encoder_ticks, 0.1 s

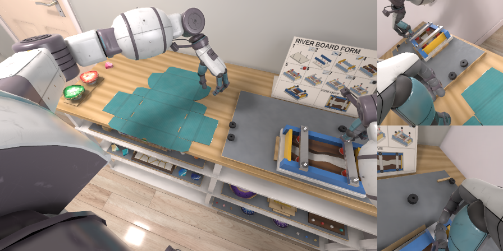R joints 44 28 -31 100 6 -103 69, 730 -266 100, 0 1 -100, 71 -71 -1, 5, tips 24 39 133, 27 75 136, 9 55 85. L joints 67 57 -62 92 105 -72 -64, 641 280 145, 0 0 -100, 0 100 0, 34, tips 21 -31 154, 30 -85 155, 5 -85 155. Torso joints 555. Base. Camera 107 40 676, 49 32 -81, 55 -84 0
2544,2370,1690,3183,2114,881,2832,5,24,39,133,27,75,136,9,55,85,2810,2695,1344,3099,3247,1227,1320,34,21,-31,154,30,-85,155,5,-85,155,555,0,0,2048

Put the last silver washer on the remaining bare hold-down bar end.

2540,2369,1689,3179,2111,889,2834,0,24,42,132,27,72,135,9,55,84,2810,2695,1344,3099,3247,1227,1320,34,21,-30,154,30,-85,155,5,-85,155,555,0,0,2048
